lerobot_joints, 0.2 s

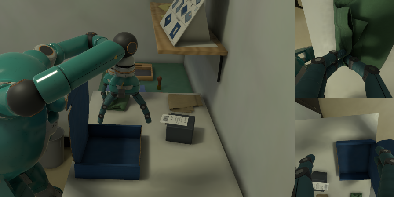R joints 127 87 -83 94 115 -107 -141, 450 -339 262, 0 0 -100, -100 3 0, 126, tips 0 -75 146, 12 74 147, -12 74 147. L joints 81 78 -57 125 -77 94 61, 357 238 40, -17 -1 -98, 98 -9 -17, 0, tips 0 6 146, 12 -5 147, -12 -5 147. Torso joints 447. Base. Camera 474 -1246 765, 4 90 -43, 100 -3 4
{"right_j1.pos": 127.4, "right_j2.pos": 87.1, "right_j3.pos": -82.8, "right_j4.pos": 94.0, "right_j5.pos": 114.6, "right_j6.pos": -107.1, "right_j7.pos": -140.8, "right_grip.pos": 100, "right_thumb_x.pos": 0.0, "right_thumb_y.pos": -74.9, "right_thumb_z.pos": 145.6, "right_index_x.pos": 11.5, "right_index_y.pos": 73.6, "right_index_z.pos": 146.7, "right_middle_x.pos": -11.5, "right_middle_y.pos": 73.6, "right_middle_z.pos": 146.7, "left_j1.pos": 81.5, "left_j2.pos": 78.2, "left_j3.pos": -57.1, "left_j4.pos": 124.6, "left_j5.pos": -77.3, "left_j6.pos": 94.4, "left_j7.pos": 60.9, "left_grip.pos": 0, "left_thumb_x.pos": 0.0, "left_thumb_y.pos": 5.9, "left_thumb_z.pos": 146.2, "left_index_x.pos": 11.5, "left_index_y.pos": -5.2, "left_index_z.pos": 147.1, "left_middle_x.pos": -11.5, "left_middle_y.pos": -5.4, "left_middle_z.pos": 147.4, "t1.pos": 446.8, "forward.pos": 0.0, "left.pos": 0.0, "turn_left.pos": 0.0}

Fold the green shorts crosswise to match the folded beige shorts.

{"right_j1.pos": 127.5, "right_j2.pos": 87.1, "right_j3.pos": -82.7, "right_j4.pos": 94.0, "right_j5.pos": 114.6, "right_j6.pos": -107.1, "right_j7.pos": -140.8, "right_grip.pos": 100, "right_thumb_x.pos": 0.0, "right_thumb_y.pos": -74.9, "right_thumb_z.pos": 145.6, "right_index_x.pos": 11.5, "right_index_y.pos": 73.6, "right_index_z.pos": 146.8, "right_middle_x.pos": -11.5, "right_middle_y.pos": 73.6, "right_middle_z.pos": 146.8, "left_j1.pos": 81.7, "left_j2.pos": 78.8, "left_j3.pos": -56.7, "left_j4.pos": 126.0, "left_j5.pos": -77.3, "left_j6.pos": 94.2, "left_j7.pos": 61.8, "left_grip.pos": 0, "left_thumb_x.pos": 0.0, "left_thumb_y.pos": -22.3, "left_thumb_z.pos": 128.6, "left_index_x.pos": 11.5, "left_index_y.pos": 16.8, "left_index_z.pos": 135.0, "left_middle_x.pos": -11.5, "left_middle_y.pos": 16.7, "left_middle_z.pos": 135.1, "t1.pos": 446.8, "forward.pos": 0.0, "left.pos": 0.1, "turn_left.pos": 0.0}
